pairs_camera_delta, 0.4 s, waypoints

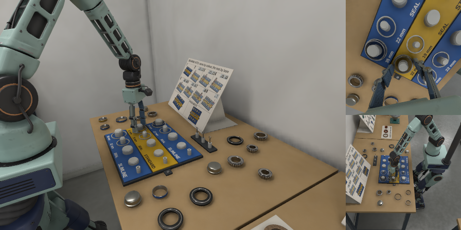R -154 45 933, 6 91 40, -32 40 -86, 67. Base. Camera 435, -6 -91 -40

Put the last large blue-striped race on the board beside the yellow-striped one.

position x=-28 y=-46 z=+14 | base forward=+0 left=+0 turn_left=+0.0
